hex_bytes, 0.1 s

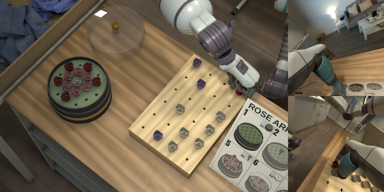R 287 1355 713, 0 100 -1, 79 -1 -61, 16, tips 21 33 154, 23 83 155, 9 54 93. L 387 1146 290, 0 100 0, 30 0 95, 119, tips 21 13 152, 30 -130 154, 6 -130 154. Camera 1441, -2 89 45, 100 3 0

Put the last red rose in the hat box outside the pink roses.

800800800800800800FEA8068377F480B7CA7F48007F97E6800800800800800800000800800800800800800800800800
